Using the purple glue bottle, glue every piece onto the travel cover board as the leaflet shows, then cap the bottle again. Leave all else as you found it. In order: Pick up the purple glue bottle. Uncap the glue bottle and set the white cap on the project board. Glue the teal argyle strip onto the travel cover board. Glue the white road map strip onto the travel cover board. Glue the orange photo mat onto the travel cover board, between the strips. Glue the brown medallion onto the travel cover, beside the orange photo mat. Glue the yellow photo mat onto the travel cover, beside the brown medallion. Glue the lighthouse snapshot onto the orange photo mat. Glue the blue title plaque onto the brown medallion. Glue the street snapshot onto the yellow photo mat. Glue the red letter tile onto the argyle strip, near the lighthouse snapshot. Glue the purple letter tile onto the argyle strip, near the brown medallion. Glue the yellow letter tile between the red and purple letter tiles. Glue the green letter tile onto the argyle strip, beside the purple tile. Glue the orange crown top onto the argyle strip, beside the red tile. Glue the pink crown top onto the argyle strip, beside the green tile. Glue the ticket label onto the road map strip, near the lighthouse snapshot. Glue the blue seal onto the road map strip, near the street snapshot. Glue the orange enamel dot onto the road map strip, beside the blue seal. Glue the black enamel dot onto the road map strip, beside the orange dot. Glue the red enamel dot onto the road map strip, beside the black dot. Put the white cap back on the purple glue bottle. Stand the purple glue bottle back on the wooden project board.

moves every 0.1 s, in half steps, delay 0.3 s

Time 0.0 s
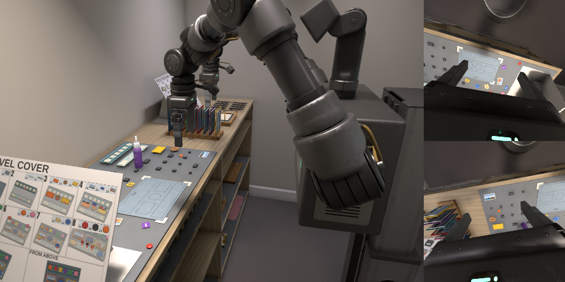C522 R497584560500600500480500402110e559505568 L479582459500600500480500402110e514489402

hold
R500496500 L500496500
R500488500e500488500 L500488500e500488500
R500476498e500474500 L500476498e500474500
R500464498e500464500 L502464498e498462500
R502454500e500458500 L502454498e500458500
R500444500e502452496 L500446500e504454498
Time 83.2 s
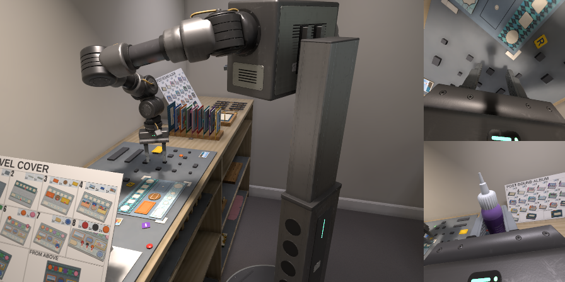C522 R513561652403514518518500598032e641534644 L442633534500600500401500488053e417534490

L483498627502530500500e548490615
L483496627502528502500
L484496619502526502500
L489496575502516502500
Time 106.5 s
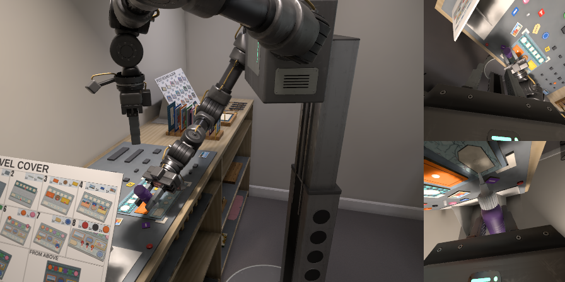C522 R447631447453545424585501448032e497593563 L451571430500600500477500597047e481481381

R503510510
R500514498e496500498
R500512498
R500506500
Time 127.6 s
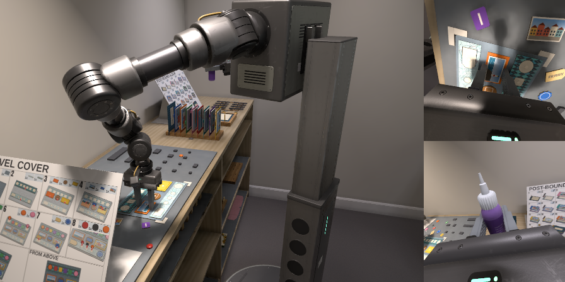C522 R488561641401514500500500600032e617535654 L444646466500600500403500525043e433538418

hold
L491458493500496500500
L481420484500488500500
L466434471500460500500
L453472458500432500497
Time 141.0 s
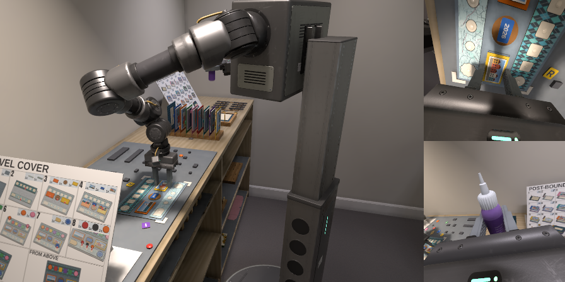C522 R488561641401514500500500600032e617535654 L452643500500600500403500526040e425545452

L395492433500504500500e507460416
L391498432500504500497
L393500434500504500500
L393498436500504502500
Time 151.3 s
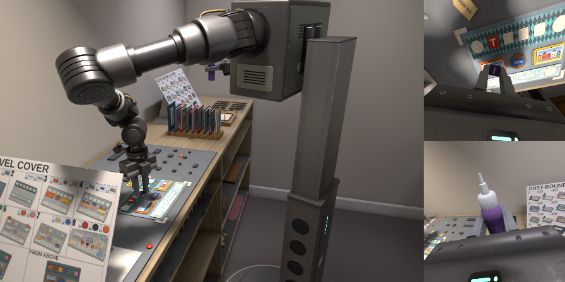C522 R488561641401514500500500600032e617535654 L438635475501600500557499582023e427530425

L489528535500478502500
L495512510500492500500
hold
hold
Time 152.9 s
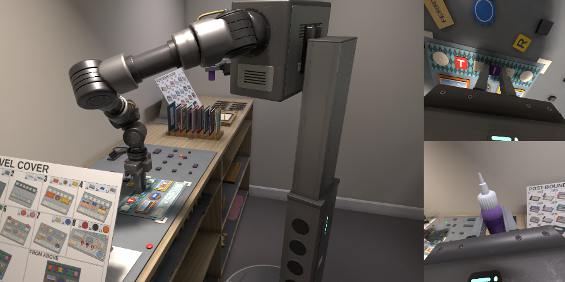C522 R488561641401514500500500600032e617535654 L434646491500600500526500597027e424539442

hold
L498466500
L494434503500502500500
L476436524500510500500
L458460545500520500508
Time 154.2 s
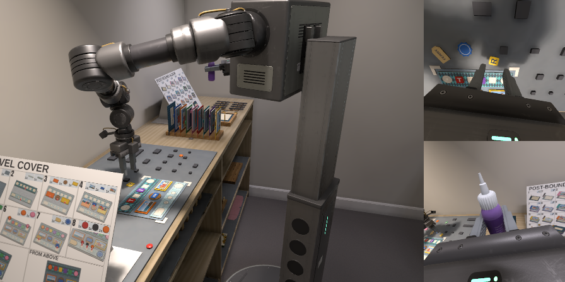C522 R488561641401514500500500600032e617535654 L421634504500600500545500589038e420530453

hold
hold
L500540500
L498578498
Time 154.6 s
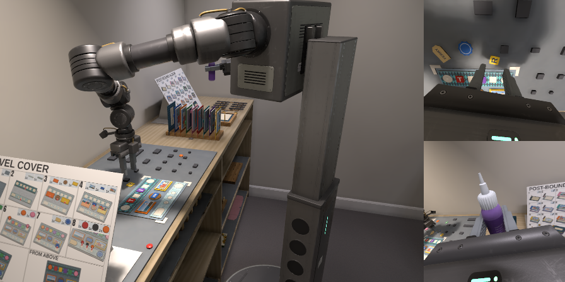C522 R488561641401514500500500600032e617535654 L421634504500600500545500589038e421530453

L498570498498500500500
L498540500
L500516502
L502508498
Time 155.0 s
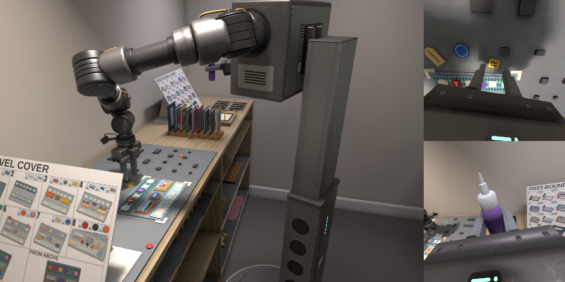C522 R489561641401514500500500600032e617535654 L421644504500600500545500589038e422538456

hold
hold
L500500500500500500485
hold
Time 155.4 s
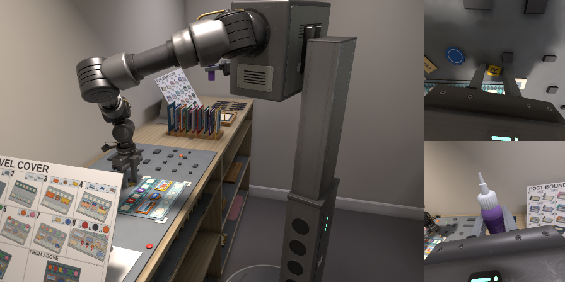C522 R488561641401514500500500600032e617535654 L421647504500600500545500589038e423539457

hold
hold
L500500500500500500496
hold
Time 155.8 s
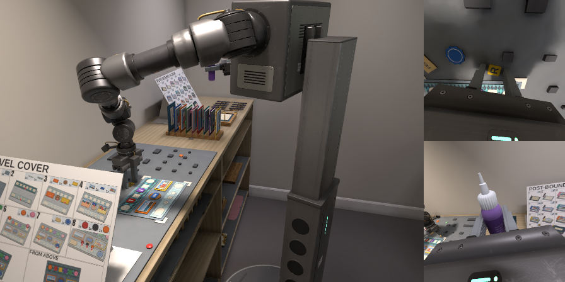C522 R488561641401514500500500600032e617535654 L421647504500600500545500589028e423539457

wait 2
L503458492500502500500
L507420487500510500500
L512434477500538500500
L517468467500566500500
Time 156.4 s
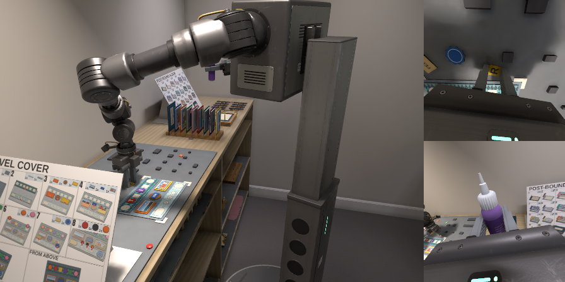C522 R488561641401514500500500600032e617535654 L421647504500600499545500589025e422537455

L519490462500580498500
L520496458500582498500e501480470
L522500456500580500500e503484470
L522500456500580500500e503484466
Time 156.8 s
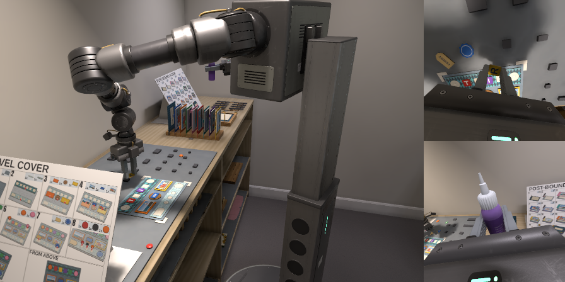C522 R489561641401514500500500600032e617535654 L424635498499600500572500569025e421530448

L524502456500582500500
L522504460500578500500
L517520467500564498500
L512536475500544498500
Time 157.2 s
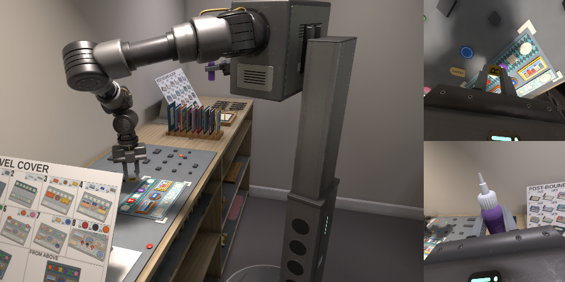C522 R488561641401514500500500600032e617535654 L428635489500600500599500516025e422527441

L507528485500522500500
hold
hold
L502500500500500500500
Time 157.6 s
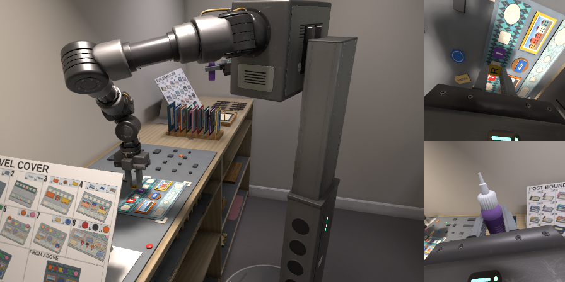C522 R488561641401514500500500600032e617535654 L432640482500600500597499475025e423529438

L500502500
L500514502500502500500
L500526502
L502526500
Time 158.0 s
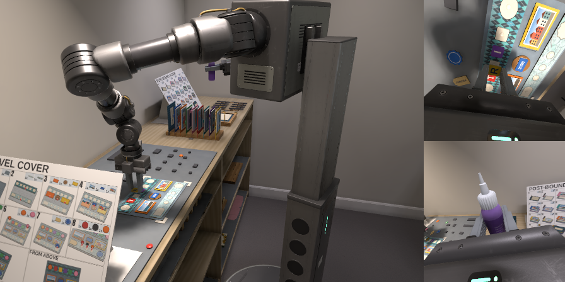C522 R488561641401514500500500600032e617535654 L432640482500600500597500474025e423529438

L500518500
L500510500
L500504500500500500510
L500500500500500500507
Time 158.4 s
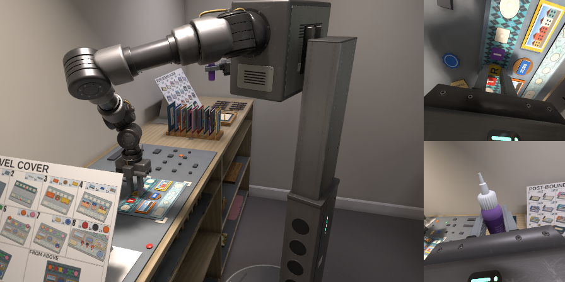C522 R488561641401514500500500600032e617535654 L432645483500600500596500473025e423532439

hold
hold
hold
hold
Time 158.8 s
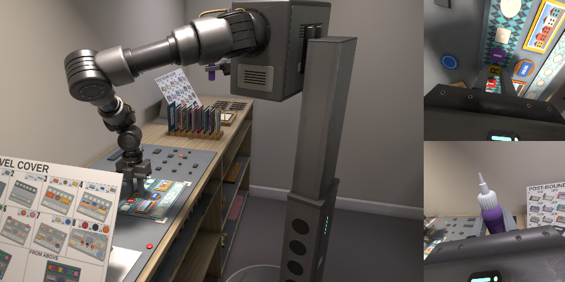C522 R488561641401514500500500600032e617535654 L432646483500600500596500473035e423533439

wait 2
L492458501500496500500
L482422504500488500500
L471436506500462500500e495458488
L465472505500434500500e496478498
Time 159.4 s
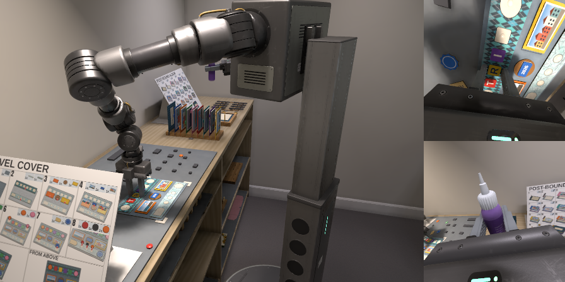C522 R488561641401514500500500600032e617535654 L431643483500600500597500474032e423531438

L457490508500420500500e497494506
L451498510500418500500
L447500509500416500500
L447500509500416500503
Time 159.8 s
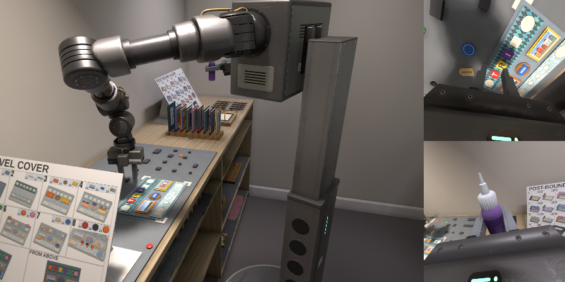C522 R489561641401514500500500600032e617535654 L424634484500600500599500515032e422525437

L447498509500418500500
L447498511500418500500
L449500510498418500500
L447502509498416500500
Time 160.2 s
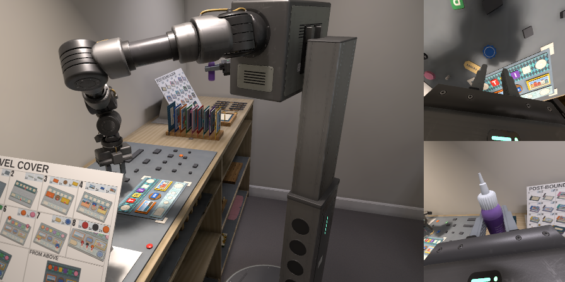C522 R488561641401514500500500600032e617535654 L413634486500600500572500570035e422527439

L447500509500416502500
L447500511500418502500
L449500510500418502503e495508532
L447498511500416500500
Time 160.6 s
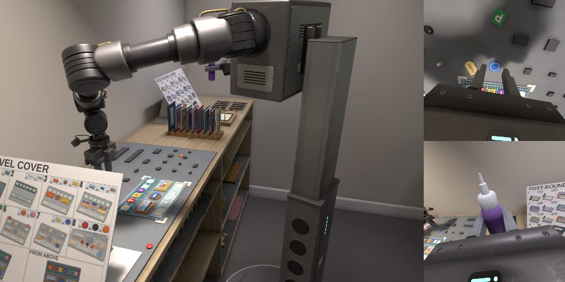C522 R488561641401514500500500600032e617535654 L401634489500600500517500598035e422530443

L447498511500418500500
L449500510500420500500
L449500510500418502500
L451500510500424502500
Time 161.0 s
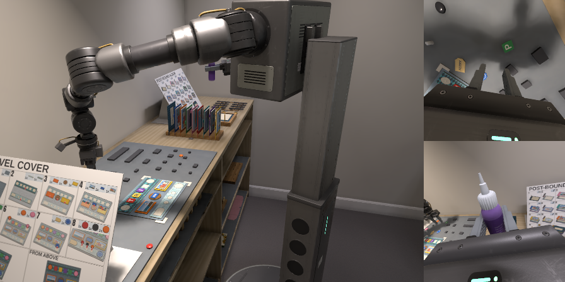C522 R488561641401514500500500600032e617535654 L390634491501600500457500590038e421532450

L469500505498452500500
L490500501498482500500
hold
hold
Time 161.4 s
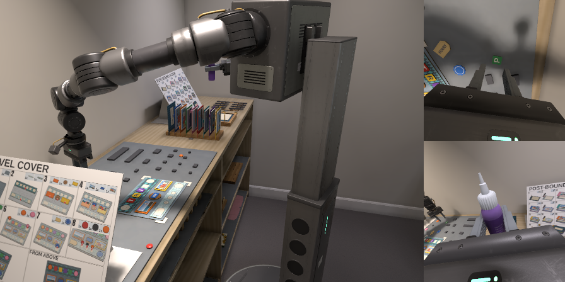C522 R488561641401514500500500600032e617535654 L381634493501600500419500558038e421535458

L498540498
L496576500502500502500
L498570500
L498540500
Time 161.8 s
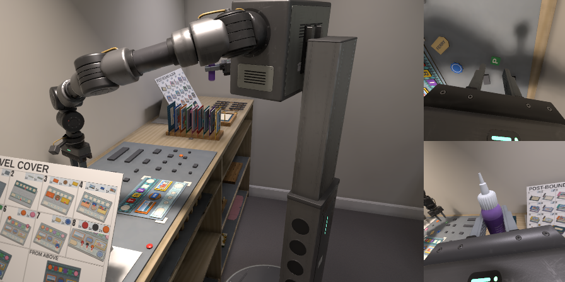C522 R489561641401514500500500600032e617535654 L381637493500600500418500557038e422537460

L500516500
L502508498
hold
hold
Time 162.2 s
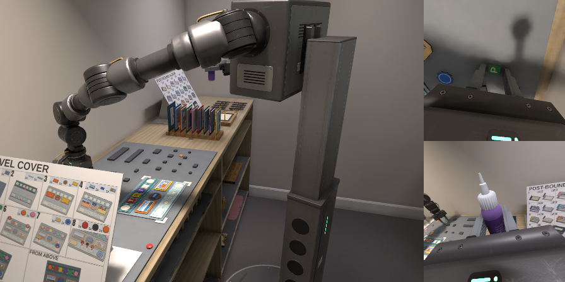C522 R488561641401514500500500600032e617535654 L380647493500600500418500557038e424544465

L500500500500500500485
hold
hold
hold
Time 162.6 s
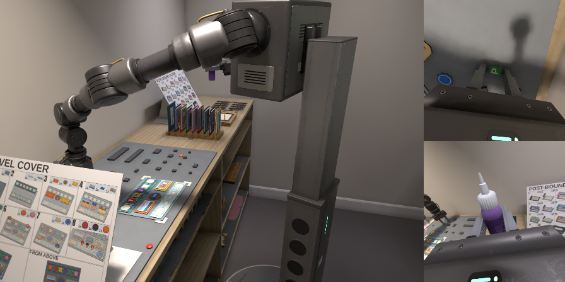C522 R488561641401514500500500600032e617535654 L380647493500600500418500557038e425544466

hold
L500500500500500500496
hold
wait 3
L508458503500502500500
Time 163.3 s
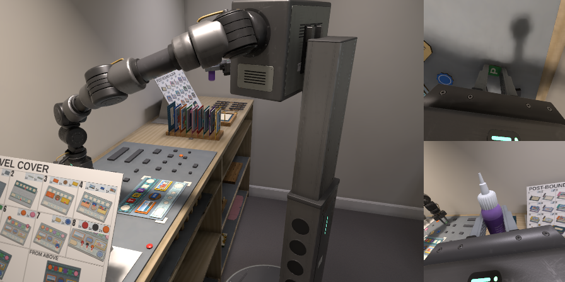C522 R488561641401514500500500600032e617535654 L380647493500600500418500557025e425544465

L518422504500508500500
L528432500500534500500
L538468501500564498500
L546488502500578498500e494474471
L552498507500580500500e496478474
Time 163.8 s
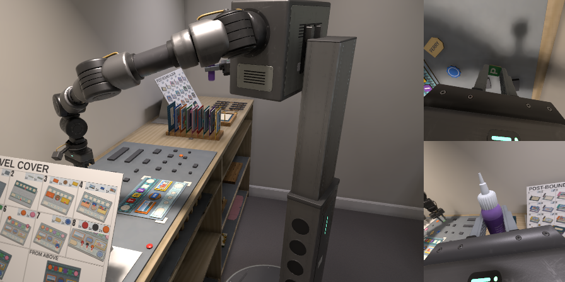C522 R488561641401514500500500600032e617535654 L384636493499600500424499565025e422537456

L554500507500580500500
L556500505500578498500
L558498505500580498500
L556500505500580500500
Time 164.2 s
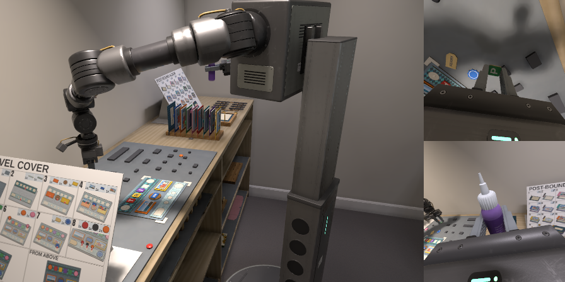C522 R488561641401514500500500600032e617535654 L394635495499600500474500596025e421532450

L556500505500578500500
L556500507500580500500
L556500507500580498500e498488500
L556500505500580498500e498488502
